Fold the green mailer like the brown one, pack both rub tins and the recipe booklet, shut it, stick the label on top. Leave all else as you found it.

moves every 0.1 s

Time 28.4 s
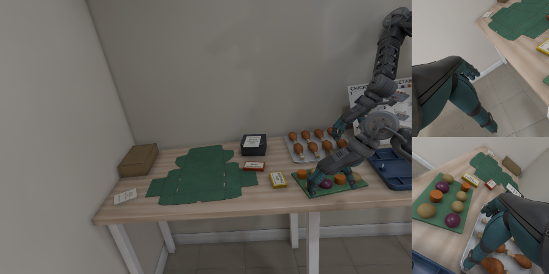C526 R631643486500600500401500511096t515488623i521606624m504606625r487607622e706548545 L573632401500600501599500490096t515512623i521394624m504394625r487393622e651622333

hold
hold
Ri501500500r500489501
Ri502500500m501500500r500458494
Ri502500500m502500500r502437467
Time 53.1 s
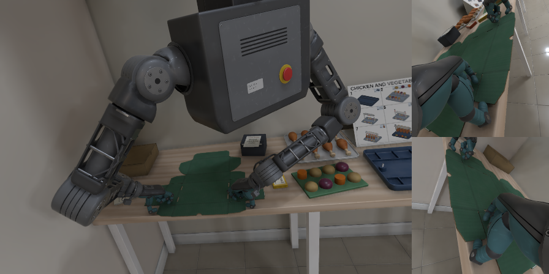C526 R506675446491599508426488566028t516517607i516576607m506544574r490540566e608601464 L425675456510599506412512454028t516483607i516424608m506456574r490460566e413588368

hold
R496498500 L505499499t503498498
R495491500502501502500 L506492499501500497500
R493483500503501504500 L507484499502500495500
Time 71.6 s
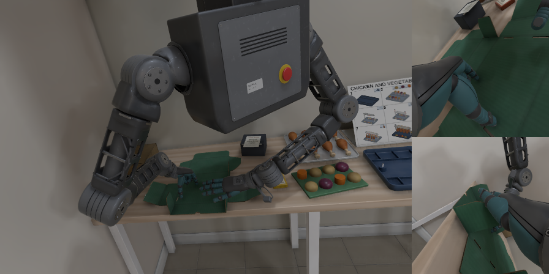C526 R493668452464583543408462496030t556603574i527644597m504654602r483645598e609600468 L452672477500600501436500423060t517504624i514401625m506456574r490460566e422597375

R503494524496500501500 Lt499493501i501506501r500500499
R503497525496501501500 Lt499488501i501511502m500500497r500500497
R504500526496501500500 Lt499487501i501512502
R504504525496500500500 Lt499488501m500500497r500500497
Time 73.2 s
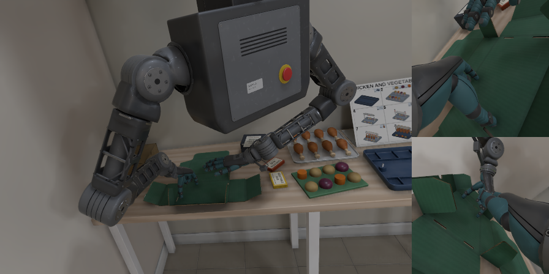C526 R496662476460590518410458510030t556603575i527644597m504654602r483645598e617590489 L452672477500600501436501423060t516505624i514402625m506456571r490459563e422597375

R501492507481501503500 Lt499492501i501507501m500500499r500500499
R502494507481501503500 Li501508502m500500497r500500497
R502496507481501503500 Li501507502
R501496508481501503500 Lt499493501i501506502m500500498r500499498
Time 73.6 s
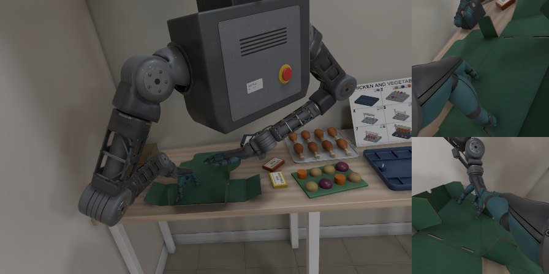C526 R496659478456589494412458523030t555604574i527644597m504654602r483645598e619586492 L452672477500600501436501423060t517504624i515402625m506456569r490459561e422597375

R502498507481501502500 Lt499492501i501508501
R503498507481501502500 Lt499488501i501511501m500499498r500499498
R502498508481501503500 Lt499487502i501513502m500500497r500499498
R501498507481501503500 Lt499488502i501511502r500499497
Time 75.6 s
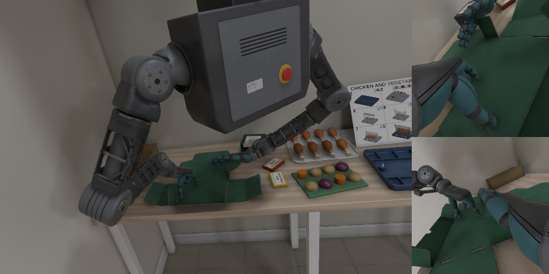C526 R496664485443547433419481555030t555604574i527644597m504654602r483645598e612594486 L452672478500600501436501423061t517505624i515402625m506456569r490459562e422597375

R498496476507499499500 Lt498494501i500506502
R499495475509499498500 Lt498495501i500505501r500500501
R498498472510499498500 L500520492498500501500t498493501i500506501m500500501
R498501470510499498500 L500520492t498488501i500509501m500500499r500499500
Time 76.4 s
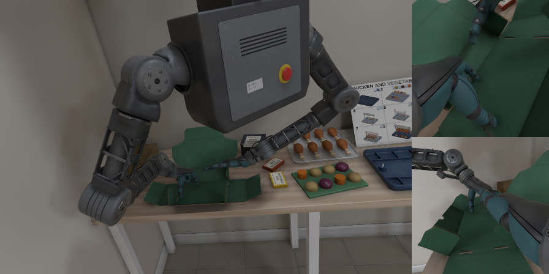C526 R493663468447567448417469546030t555604574i527644597m504654602r483645597e616594479 L452672478500600501436501423061t517506624i515402625m506455566r490458559e422597375

R500517477506500498500 Lt498494501i500504501m500501502r500500501
R500519480504500498500 L500517492t498495501i500503501r500501502
R501519485504500498500 L500501493m500501503r500501503
R501519487503500499500 L500481493m500500503r500501503
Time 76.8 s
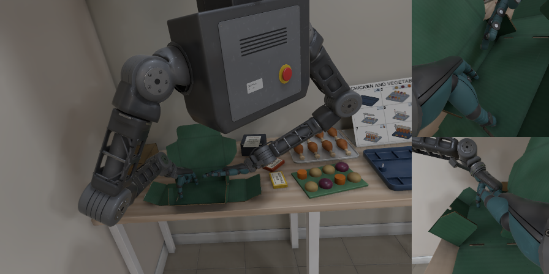C526 R491668460448574457416466542030t555604574i527644597m504654602r482645597e614596472 L452671477500600500436500423058t516502624i514401625m506457569r490459561e421597375

R502515492501500499500 L501460497499500501500i501504501
L499449501t500502500i500499500m500500504r500500504
R500504502 L497451501500502500500m500500504r500500503
L497469498500503499500
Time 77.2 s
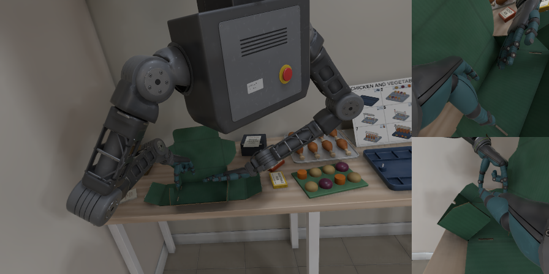C526 R491671458449576459416466541030t555604574i527644597m504654602r482645597e613597469 L452654476499600499435499424057t515503625i515403626m506457573r490459565e416592372

Rr500499501 L498488498
hold
hold
hold
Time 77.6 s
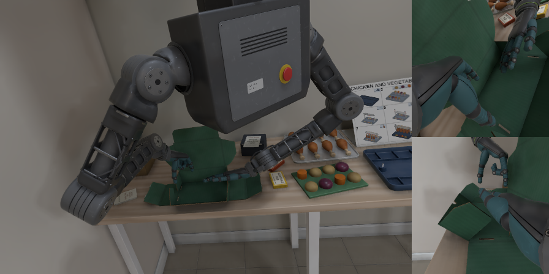C526 R491671458449575458416466541030t555604574i527644597m504654602r482644598e613597469 L451650475499600499434499425058t515503625i515403626m506456575r490459566e415591372

R500500500500500500500 L500500500
Rr500501500
hold
hold
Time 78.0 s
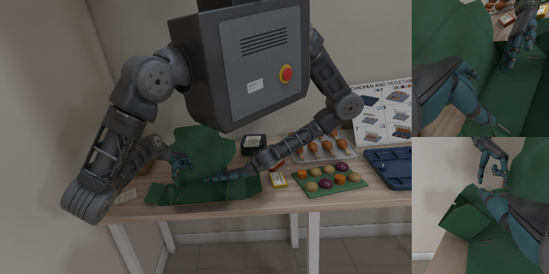C526 R491671458449576459416465541030t555604574i527644597m504654602r482645597e613597469 L451650475500600499434499425058t515503625i515403626m506456575r490459566e415591372

Rr500498502
Rr501497503 L499499499500501500500
R500504500498500500500r500498501 L495495497501504498500
R500505500r500501498 L491491494502508497500
R500506501497500500500r500503496 L488489492502509496500
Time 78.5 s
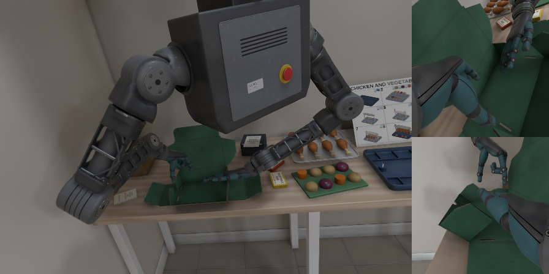C526 R491671458449575459416466541030t555604574i527644597m504654602r483643599e613597469 L450648474502600500430501429058t515503625i515403626m506456575r490459566e412589371

R501507501r500502498 L488490492502510496500
L485494490502513495500
L482498488503515494500
Rr499501500 L480499487503516493500
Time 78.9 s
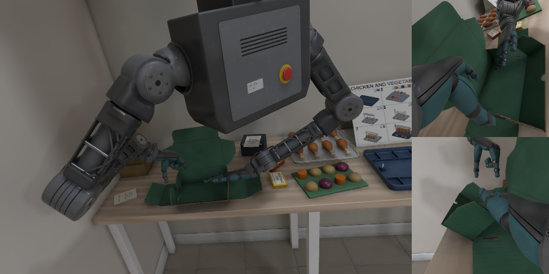C526 R491672458449575458416466542030t555604574i527644597m504654602r483645597e613598468 L444645470509600503419509442058t515503625i515403626m506456575r490459566e407583370

L480499487503517493500
L480499487504517493500
Rr500501498 L480499487504516493500
Rr500501499 L480499487503516493500
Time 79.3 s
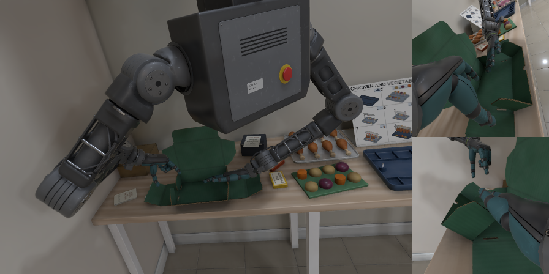C526 R491672458449575458416466542030t555604574i527644597m504654602r482646596e613598468 L436645465519598505409520463058t515503625i515403626m506456575r490459566e405581370

L481499487503516493500
Rr500499501 L481499488504517493500
Rr500499500 L482499489504515494500
L489500494502509497500
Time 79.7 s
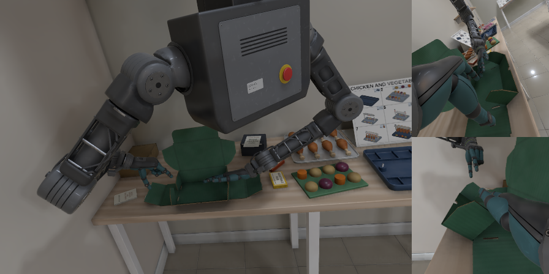C526 R491672458449575458416466542030t555604574i527644597m504654602r482646596e612598468 L428644460530595505406530485058t515503625i515403626m506456575r490459566e404581374

Rr500498501
L500501499
Rr500499502
Rr500501499 L500500500t501499500
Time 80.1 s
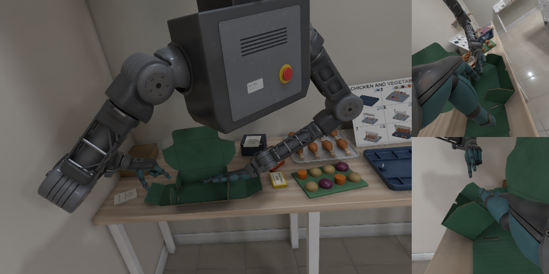C526 R491672458449575458416466542030t555604574i527644597m504654602r482645597e612598468 L427644459530595504406531488058t515503625i515403626m506456575r490459566e404581374

Rr500501500 Lt520488502i502491497m500500508r500501502
Rr500498502 Lt548462493i505476490m498486535r500500519
Rr500498503 Lt555436476i508466482m497441549r496470550
Lt532421458i510464475m498398521r493418543
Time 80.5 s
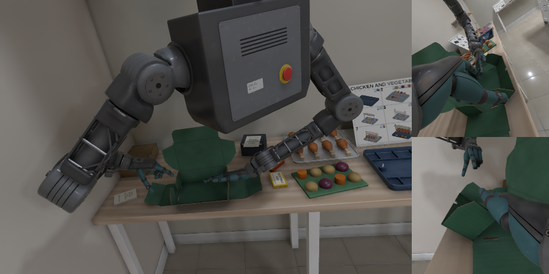C526 R491672458449575458416466542030t555604574i527644597m504654602r483644598e612598468 L427644459530595504406530488043t563468618i520380616m504439614r489458592e404581374

Lt493428456i507477481m501412493r493401509
Lt479457473m502455480r497428480
Rr500500499 Lt481482490m501488490
Rr499501499 Lt492495498m500493493r500492492
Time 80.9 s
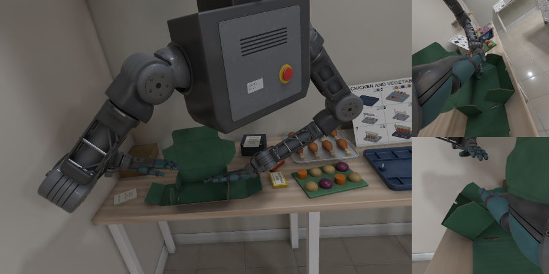C526 R491672458449575458416466542030t555604574i527644597m504654602r483643599e612598468 L427644459530595504406531488028t559398575i526357597m504352608r483357600e404581374

L502502501501501499500t497498500
Rr500501499 L508509503507504498500m500497496
L515517505513507496500
Rr500501499 L519522505516509496500t498499500
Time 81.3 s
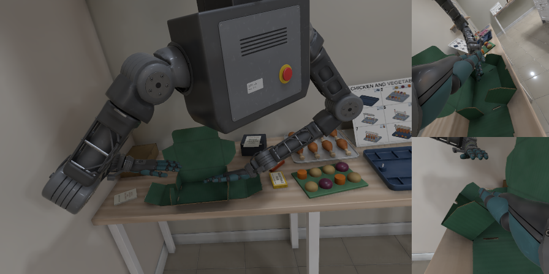C526 R491672458449575458416466542030t555604574i527644597m504654602r482645597e612598468 L430647461533594511406534495029t556396575i527357597m504347602r483355597e406584375

Rr500500499 L520522506517509496500t500500499
L519522507517508496500
L518524507515508496500t501500500
Rr500499501 L513528509511506497500t498499500
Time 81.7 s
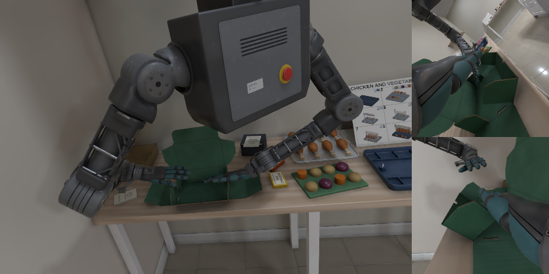C526 R491672458449575458416466542030t555604574i527644597m504654602r482645597e612598468 L438656464541587527409539515029t556396574i527357597m504347602r483355597e412590378

L507529512506504498500t499500500
L503524515
Rr500499502 L501516517499500500500
L501510519497499501500
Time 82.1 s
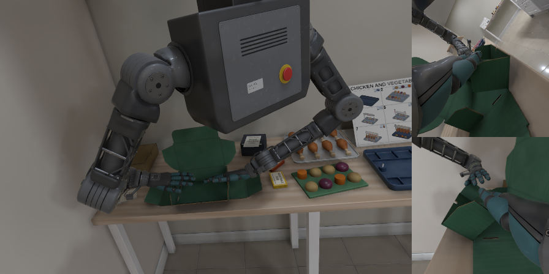C526 R491672458449575458416466542030t555604574i527644597m504654602r483644598e612598468 L441666469544584530411540520029t555396574i527357597m504347602r483355597e416596386

Rr499500501 L502508521496499501500
Rt502500500r499501499 L504510522496500501500
Rr499502498 L505512520497500500500t501501502
Rt500501500 L504514517497500500500t501501502
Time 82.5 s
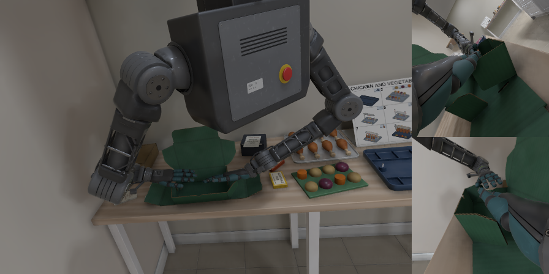C526 R491672458449575458416466541030t557603574i527644597m504654602r482645598e612598468 L442668478544587525410540518028t553395573i527357597m504347602r483355597e418597397

R502503502500500500500r500502498 L504515514497499500500t501501502
R503505507505498499500t500500501r500500499 L504515512498499500500t503502502
R504508512510496498500t499500500 L503513510498500500500t504502501
R504510515513495498500 L502509506t504502501
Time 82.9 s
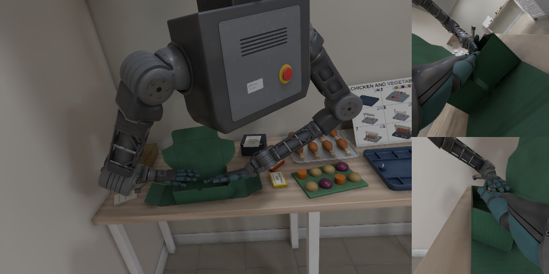C526 R492673460451579463414464537030t557603575i527644597m504654602r482644599e613598470 L443673483544588521410541515028t554395575i527357597m504347602r483355597e421598406

R503511513514495499500t495502500 Lt504502501
R503514511515497498500t498501500r500502497 Lt504502500
R504516510514498498500t498501500 Lt502501500
R504515506t500499500r500503496 Lt503501500
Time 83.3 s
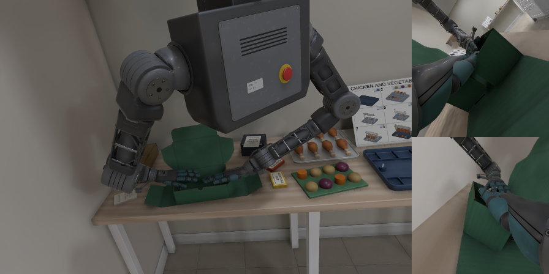C526 R492675466455586478412460524029t556604574i527644597m504654602r482643600e613597472 L443674484544588520410541516030t556397575i527357597m504347602r483355597e422598408

R504515502503499499500t500499501r500503495 Lt502500500
Rr500503495
Rt501499501r500503495
Rt501499501r499503494 Lt501500500
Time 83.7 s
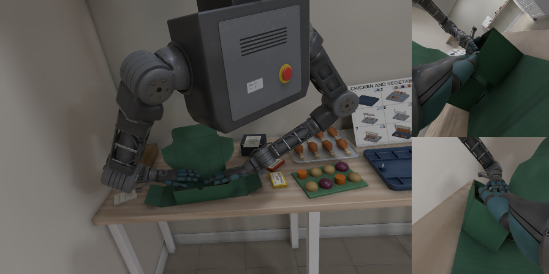C526 R493676466456588479411461523030t557603574i527644597m504654602r483644599e613597475 L443674485543588520410541515030t556397575i527357597m504347602r483355597e421598408

Rt501499501r499504493 L499498497500499500500
Rt501499501r499504492 L493483494499497502500
Rr499505491 L487466492496494503500
Rt499500501r499504491 L481461487492490505500t499499500e478487463
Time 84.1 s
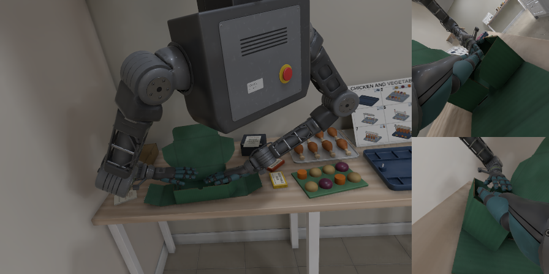C526 R493676466457588479411461523031t559603574i527644597m504654602r482648593e613597476 L441668483540589520408539511030t557397575i527357597m504347602r483355597e418597401

Rr500499498 L479465485490487506500
Rt498501501r500499500 L479469483489486507500t500500499
Rt497501501r500499502 L479469484489486507500t501500500
Rt496501501r500500502 L478470484488486507500t499500500
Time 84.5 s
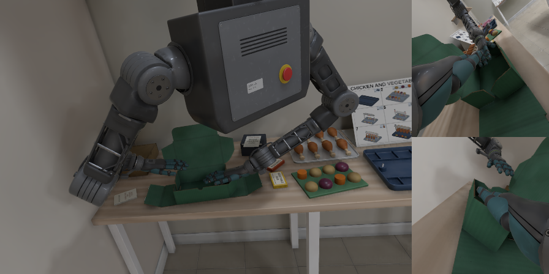C526 R493676466457588479411461523031t559603574i527644597m504654602r482648590e613597476 L431654477528595513405529487029t557396574i527357597m504347602r483355597e410590387

Rt493502501r500499503 L479472484489487507500
Rt493502501r500499503 L487482490493492504500
Rr500499503 L496493496
Rt495501501r500499503
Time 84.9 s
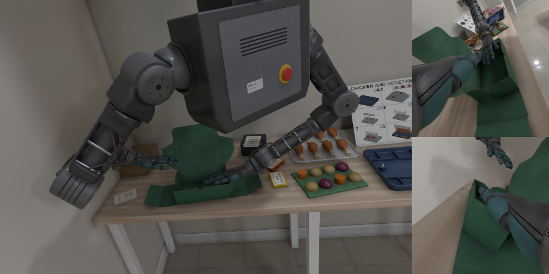C526 R493676466457588479411461523029t555604574i527644597m504654602r482648593e613597476 L425647472520598506406521473029t555396574i527357597m504347602r483355597e405585381

Rr500497504 L500500500500500500500
Rt496501501r500499501
Rt496501501r500499501 Lt501500500
Rt497501501r500499501 Lt511508504i500504505m500502502r500501502
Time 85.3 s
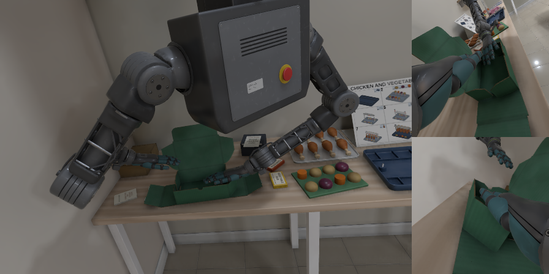C526 R493676466457588479411461523029t553605574i527644597m504654602r482646596e613597476 L425647472520598506406521473029t556397575i527357597m504347602r483355597e405585381

Rt498500501r500499501 Lt523533521i499511512m501513512r500520515
Rt499500501r500499501 Lt513562538i498526521m501527519r504573519
Rr500499502 Lt479584545i498528520m502539519r507598484
Lt441584529i499519512r506573454
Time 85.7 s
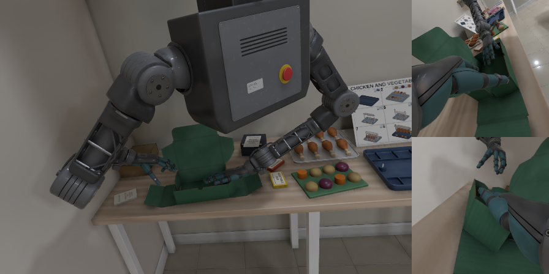C526 R493675466457588479411461523029t556604574i527644597m504654602r482645598e613597475 L425647472520598506406521473072t561471620i524385621m506382623r488447602e405585381

Rt498500501r500499501 Lt451554511i499512505m501519504r504529452
Lt468528498
Rt497501501 Lt487510497
R500513501499499502500
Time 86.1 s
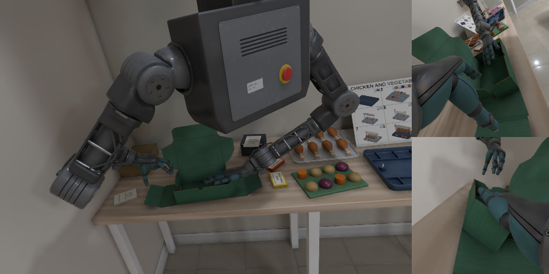C526 R493675466457588479411461523030t557604574i527644597m504654602r482644598e613597475 L425647472520598506406521473096t516511623i523398626m507394625r490460567e405585381

R501511501493497502500
R501508502489494502500t497500501
R501508504491495502500t496501501
R501508504
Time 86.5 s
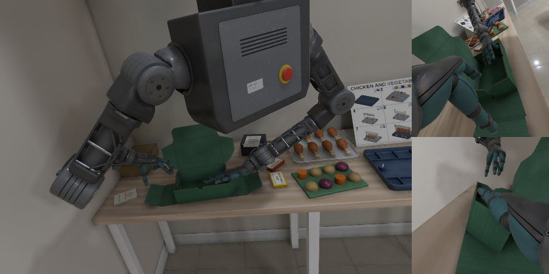C526 R493675465457585469410462521030t556604575i527644597m504654602r483644598e612596481 L425647472520598506406521473096t515512623i523398626m507394625r490460566e405585381

hold
Rt498501500
Rt498501499
hold
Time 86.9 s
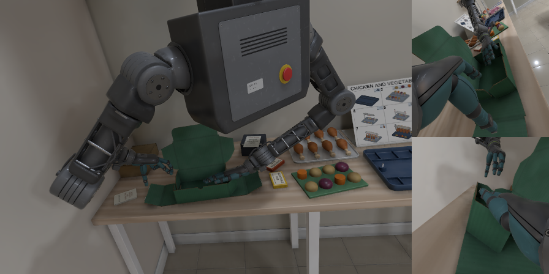C526 R493675465456584469410461521028t553605574i527644597m504654602r483644598e612596480 L425647472520598506406521473096t515512623i523398626m507394625r490460566e405585381

R502509502497500500500
Rt501500500
R501508503r499500501
Rt502499501
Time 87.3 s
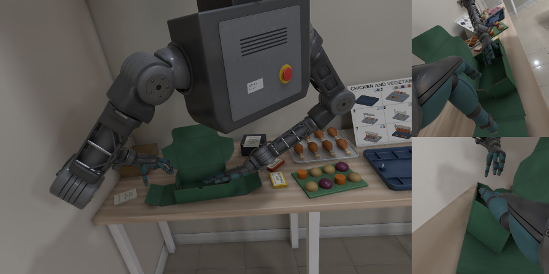C526 R493675465457584468410461521029t555605574i527644597m504654602r482645598e612596480 L425647472520598506406521473096t515512623i523398626m507394625r490460566e405585381

Rr499500500
Rt501499501r500501499
Rt499500500
Rt501499500r500499500
Rt500499500r500497503
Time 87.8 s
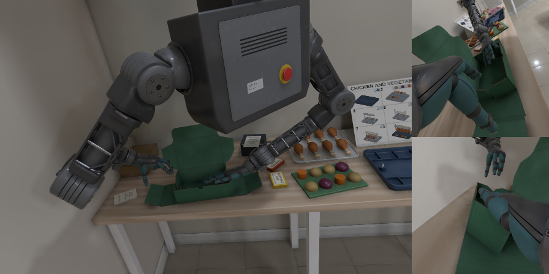C526 R493675465456584469410461521029t555604574i527644597m504654602r482645597e612596480 L425647472520598506406521473096t515512623i523398626m507394625r490460566e405585381

Rt500500501r500499501
Rr499501499
Rt499501500
hold
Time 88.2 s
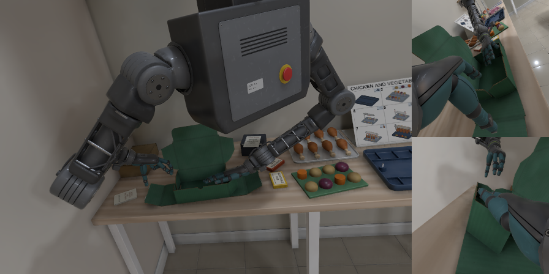C526 R493675465456584468410461521030t556604575i527644597m504654602r482645598e612596480 L425647472520598506406521473096t515512623i523398626m507394625r490460566e405585381

Rt500500499
Rt501500500
Rt499500500
hold
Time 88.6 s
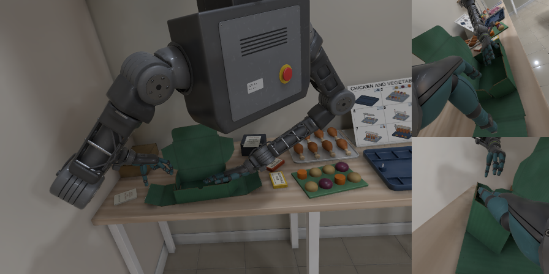C526 R493675465456584469410461521030t556604574i527644597m504654602r482645597e612596480 L425647472520598506406521473096t515512623i523398626m507394625r490460566e405585381

Rr501500500
hold
Rt499501500
Rt500500501
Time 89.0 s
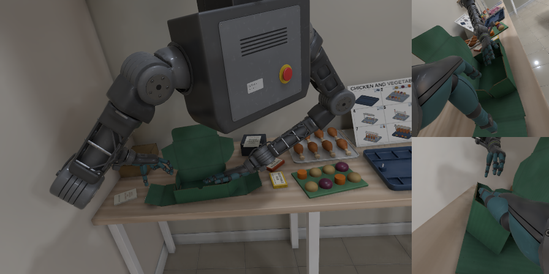C526 R493675465456584469410461521029t555604574i527644597m504654602r483645597e612596480 L425647472520598506406521473096t515512623i523398626m507394625r490460566e405585381

Rr499500500
hold
Rt499500500
Rr499499500
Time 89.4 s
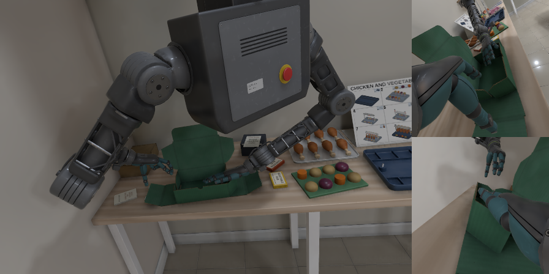C526 R493675465456584468410461521030t555604574i527644597m504654602r482645597e612596480 L425647472520598506406521473096t515512623i523398626m507394625r490460566e405585381

hold
hold
Rt499501500r500501500
Rr500501499
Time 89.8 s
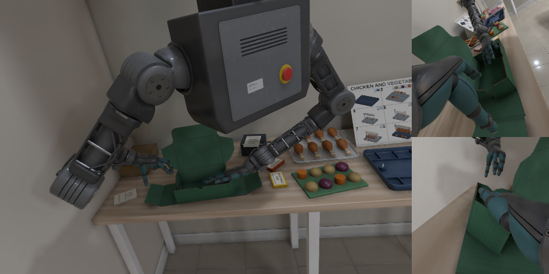C526 R493675465456584468410461521029t555604574i527644597m504654602r482646596e612596480 L425647472520598506406521473096t515512623i523398626m507394625r490460566e405585381

Rr500499501
Rt499500500 L491503498499497501500t500484502i500508500m500511500
Rr500498502 L473508493498491503500t500483502i500510500m500512500
Rr500500501 L461512490497486505500t500486500i500509499m500512500
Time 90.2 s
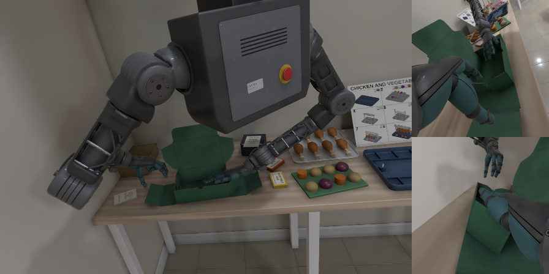C526 R493675465456584469410461521029t555604574i527644597m504654602r482644598e612596480 L418649471517598505408518465077t515498625i523407626m507404625r490460566e405584380

L465512491497484505500t500490499i501509499m500512500
Rt499500500r500499501 L473511494497484505500t500495500i501511500m500512500
Rt501500500r499499501 L475510495497484505500t500493500i500506500m500510500
L475510496497483505500i500505500m500505500
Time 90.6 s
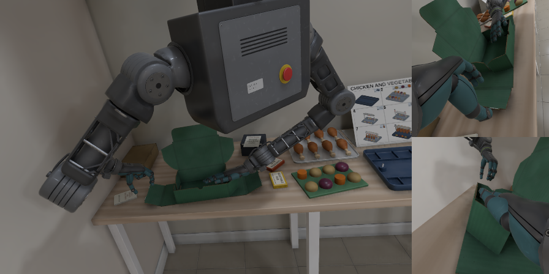C526 R493675465456584468410461521029t555604574i527644597m504654602r482644598e612596480 L406653468509599504418510444056t515489624i524417625m507418625r490460566e404582375

L475510497497483505500i500502500m500501500e497493492
L476512497497484505500t501488499i499507500m500505499r500500497
Rr500501500 L475513498497484506500t500497500i500502500m500502500r500500499
Rt498500501 L481517499497487505500t500502500i500499500m499500500
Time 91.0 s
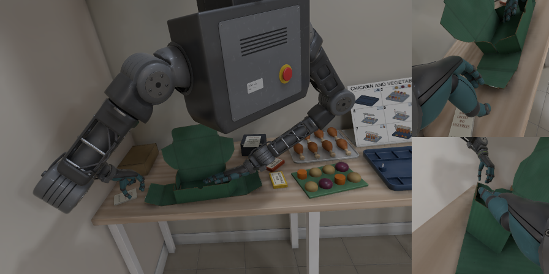C526 R493675465456584468410461521029t556604574i527644597m504654602r482645598e612596480 L395658467501600501432502426045t515482624i524422625m507421625r490460565e403580372

L491521501498493503500i500498500m500498501r500500501
Rr500501499 L500525503i500499500m500499500
L503526503500499500500
L506522502502500499500
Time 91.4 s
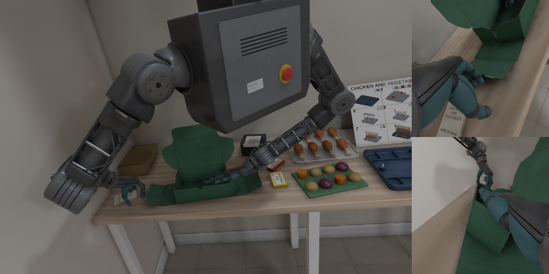C526 R493675465456584468410461521029t555604575i527644597m504654602r482646596e612596480 L394668468500600500436500424051t515486624i524420625m506420625r490460566e406584375

Rr500499501 L511512501506500496500
L514503500509500493500
Rt501500500 L516498499512501489500i501497500
Rr499500499 L517497498514502488500i502494500
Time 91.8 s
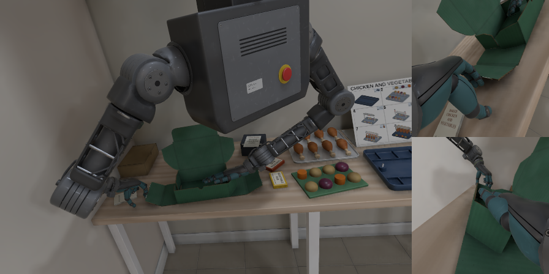C526 R493675465456584468410461521029t556604574i527644597m504654602r483645597e612596480 L398669469511598514437518425049t515486624i522424625m506420625r490460566e409587374

L519495498514503488500i503493500
Rr499499500 L520496498514504488500i503492500
Rt501500500r500499501 L524499499513506487500
L525502500512508488500i503494500
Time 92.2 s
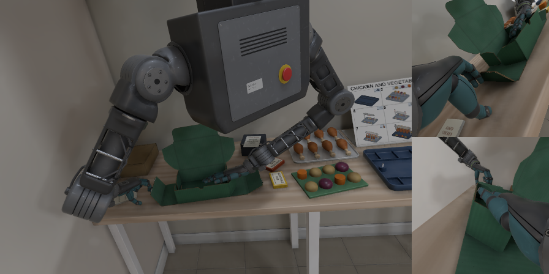C526 R493675465456584468410461521030t558603574i527644597m504654602r482645597e612596481 L406666469530590531438543434052t515486624i524418625m506420625r490460566e415591373

Rt499500500 L524502502510511490500
Rt497501500r500499501 L518496504509513491500i502499500
L517494504508515491500i501500501
R502509501t498501500 L519492503507516491500
